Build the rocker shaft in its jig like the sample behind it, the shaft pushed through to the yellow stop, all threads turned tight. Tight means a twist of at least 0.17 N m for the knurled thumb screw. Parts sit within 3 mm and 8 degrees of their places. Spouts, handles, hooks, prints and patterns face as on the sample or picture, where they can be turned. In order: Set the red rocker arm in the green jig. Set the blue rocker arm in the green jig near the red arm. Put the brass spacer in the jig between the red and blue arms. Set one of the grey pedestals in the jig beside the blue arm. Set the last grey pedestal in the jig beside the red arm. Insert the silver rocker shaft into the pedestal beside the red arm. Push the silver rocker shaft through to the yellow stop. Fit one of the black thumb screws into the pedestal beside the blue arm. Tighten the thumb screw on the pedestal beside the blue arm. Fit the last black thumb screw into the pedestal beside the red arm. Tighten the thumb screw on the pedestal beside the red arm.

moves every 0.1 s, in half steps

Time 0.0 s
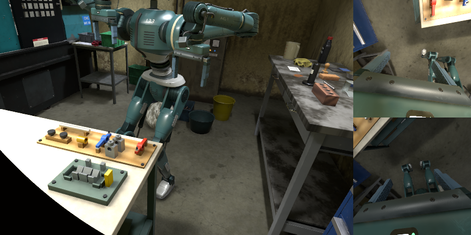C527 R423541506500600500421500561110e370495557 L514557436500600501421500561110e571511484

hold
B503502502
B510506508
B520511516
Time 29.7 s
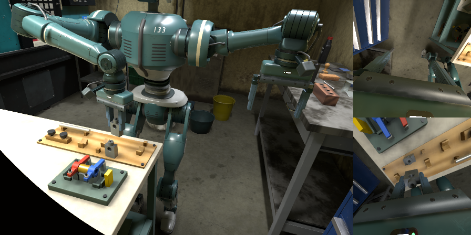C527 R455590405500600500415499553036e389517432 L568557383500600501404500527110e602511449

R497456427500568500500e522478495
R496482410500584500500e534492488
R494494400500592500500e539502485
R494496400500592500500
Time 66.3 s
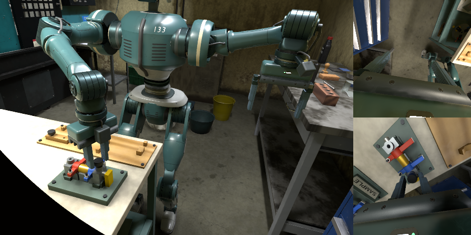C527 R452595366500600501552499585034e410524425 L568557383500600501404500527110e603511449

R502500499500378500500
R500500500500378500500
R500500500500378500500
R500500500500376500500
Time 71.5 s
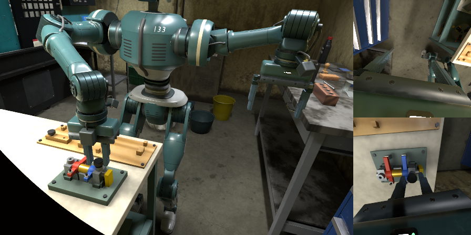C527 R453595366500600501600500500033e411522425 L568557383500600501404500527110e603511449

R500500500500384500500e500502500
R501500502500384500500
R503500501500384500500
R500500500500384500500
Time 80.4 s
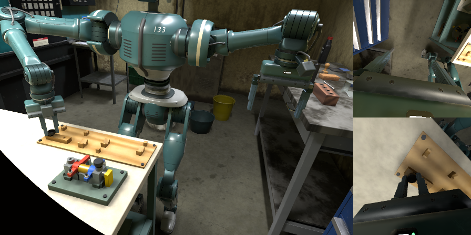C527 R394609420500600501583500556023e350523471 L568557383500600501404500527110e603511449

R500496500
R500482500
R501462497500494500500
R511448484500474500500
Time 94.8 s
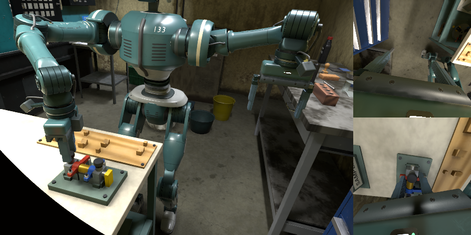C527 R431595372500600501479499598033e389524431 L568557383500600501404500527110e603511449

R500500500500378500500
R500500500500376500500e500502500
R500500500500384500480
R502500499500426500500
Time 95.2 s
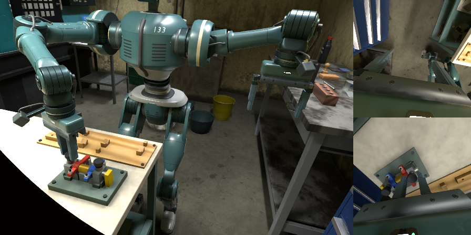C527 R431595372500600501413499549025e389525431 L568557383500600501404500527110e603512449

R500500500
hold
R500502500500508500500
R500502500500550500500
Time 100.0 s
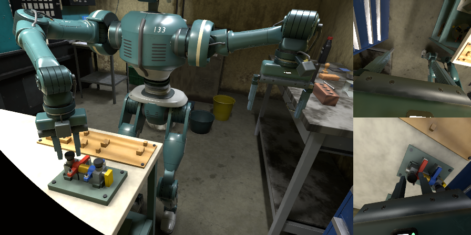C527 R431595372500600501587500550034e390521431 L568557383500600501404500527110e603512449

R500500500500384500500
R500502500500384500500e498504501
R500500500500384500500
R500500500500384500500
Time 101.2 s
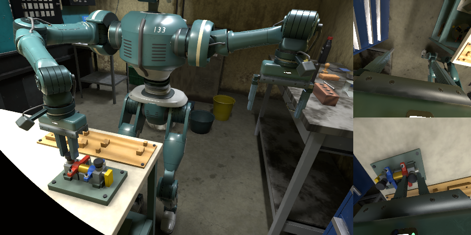C527 R431595372500600501405500530024e388527431 L568557383500600501404500527110e603512449

hold
hold
hold
R500500500501548502500e507490497
R500500500501596502500
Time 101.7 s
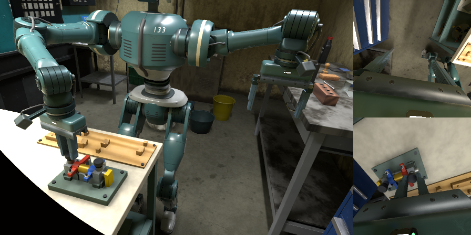C527 R431595372500600501414499551023e389526431 L568557383500600501404500527110e603512449

R500500500500618500500
R500500500500620500500
R500502500500622500500
R500500500500620500500e506488498
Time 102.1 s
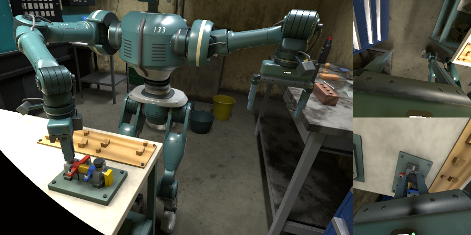C527 R431595372500600501484499599023e389524431 L568557383500600501404500527110e602512449

R500500500500620500500
R500500500500620500500
R500500500500620500500
R500502500500620500500
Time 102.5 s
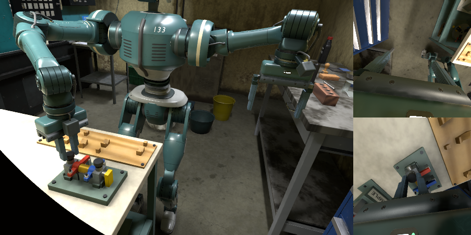C527 R431595372500600501564500576024e390522431 L568557383500600501404500527110e603511449

R500502500500622500500
R501502502500624500500e508482499
R501500502500624500500
R501500502500624500500
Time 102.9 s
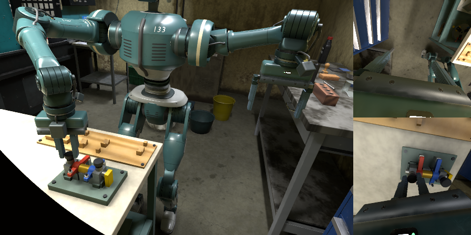C527 R431595372500600501600500500024e391519431 L568557383500600501404500527110e603511449

R502500499500624500500
R502500499500624500500
R500500500500624500500
R500500500500624500500
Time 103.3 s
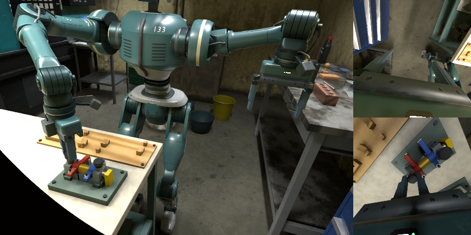C527 R431596372500600501564501423024e392517430 L568557383500600501404500527110e603511449

R499500498500624500500
R499500498500624500500e513478501
R500500500500624500500
R500500500501616502500
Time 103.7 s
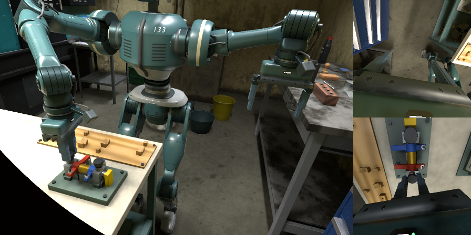C527 R431596372500600501482501402024e394513430 L568557383500600501404500527110e603511449

R500500500501580502500
R498500501500540500500
R498500501500516500500
R498500501500508500500
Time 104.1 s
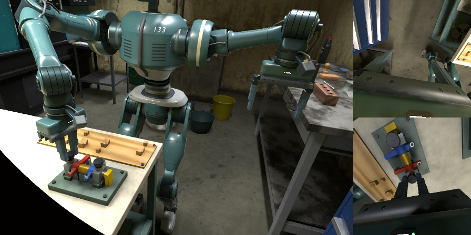C527 R431596372500600501457501410023e396512430 L568557382500600501404500527110e603511449

hold
hold
R498500501500502500513
hold
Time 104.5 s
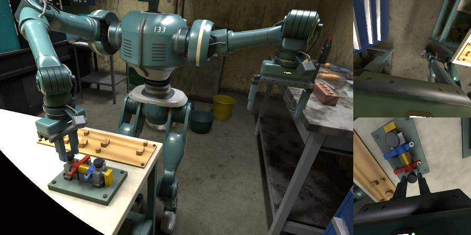C527 R431596372500600501456501410032e396512430 L568557383500600501404500527110e603511449

hold
R502500499
R502488499500500500524
R500468500
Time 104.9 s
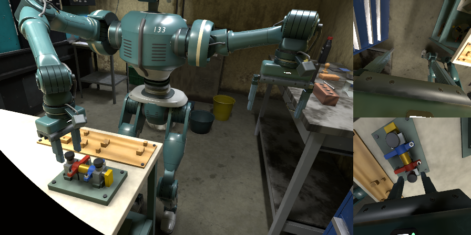C527 R431594372500600501456501410050e396511431 L568557382500600501404500527110e603511449

R491446510
R479428527
R462428547500500500520
R444444566
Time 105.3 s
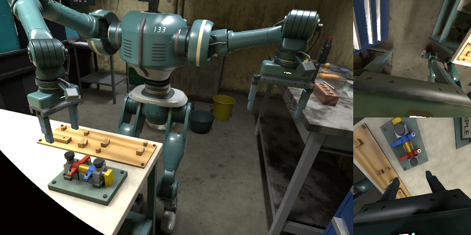C527 R426580379500600500456500410074e389502436 L568557383500600501404500527110e603511449

R432458580
R429462583
R432464580
R435466576
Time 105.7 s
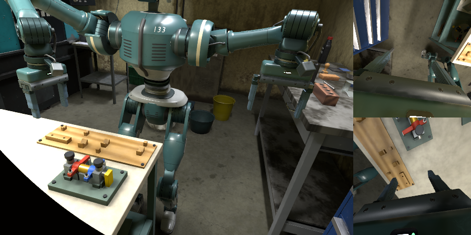C527 R411572396500600500456500410080e373494452 L568557383500600501404500527110e603512449

R444472566
R458480549
R475490528
R490496513
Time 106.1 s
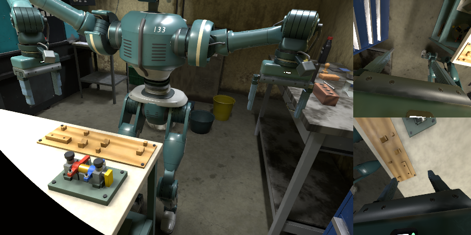C527 R404568405500600500456501410080e364492464 L568557383500600501404500527110e603512449

hold
hold
hold
hold
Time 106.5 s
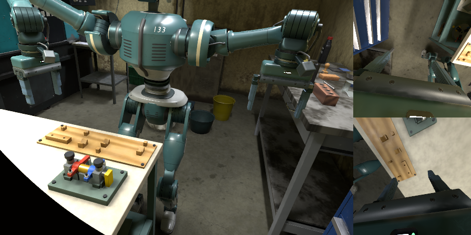C527 R404568405500600501456501410080e364492465 L568557383500600501404500527110e603511449

hold
hold
hold
hold
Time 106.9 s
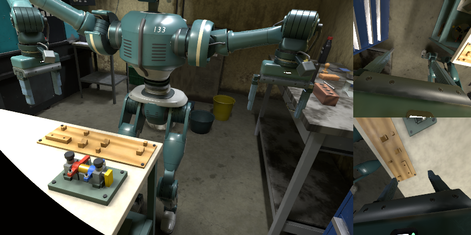C527 R404568405500600501456501410080e364492465 L568557383500600501404500527110e603511449

done
